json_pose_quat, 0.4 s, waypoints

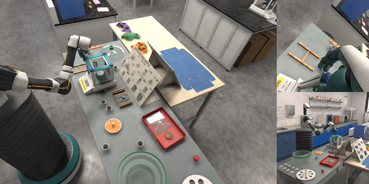R 546 -235 245, 1 -1 -100, 68 74 0, 35, tips 15 22 124, 23 71 126, 6 71 125, -10 40 66, -21 39 59. Base. Camera -341 -911 1123, 63 16 -76, 31 -95 6
{"arm": {"position": [0.546, -0.235, 0.245], "rotation": [0.005, 0.364, 0.931, -0.001], "gripper": 0.035, "thumb": [0.015, 0.022, 0.124], "index": [0.023, 0.071, 0.126], "middle": [0.006, 0.071, 0.125], "ring": [-0.010, 0.040, 0.066], "little": [-0.021, 0.039, 0.059]}, "base": [0.000, 0.000, 0.000]}

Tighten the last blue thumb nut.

{"arm": {"position": [0.576, -0.254, 0.243], "rotation": [-0.001, 0.371, 0.929, -0.002], "gripper": 0.034, "thumb": [0.016, 0.022, 0.124], "index": [0.024, 0.071, 0.125], "ring": [-0.010, 0.041, 0.065]}}
